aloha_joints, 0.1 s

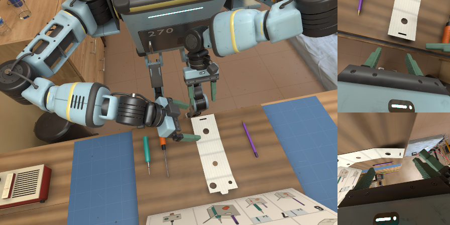R joints 116 42 -97 113 -70 38 -38, 451 -14 96, -5 76 -65, -100 -8 -1, 110. L joints 138 10 -116 140 -120 82 -44, 355 52 62, 49 0 -87, 1 -100 1, 66. Torso joints 354. Base. Camera 757 -80 665, -53 0 -85, 16 98 -9
[2.403, 0.176, -2.033, 2.448, -2.101, 1.435, -0.773, 0.60, 2.019, 0.731, -1.692, 1.972, -1.214, 0.661, -0.672, 1.00, 0.354, 0.000, 0.000, 0.000]

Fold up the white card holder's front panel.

[2.403, 0.176, -2.033, 2.448, -2.101, 1.435, -0.773, 0.60, 1.966, 0.733, -1.708, 1.960, -1.243, 0.583, -0.631, 1.00, 0.354, 0.000, 0.000, 0.000]
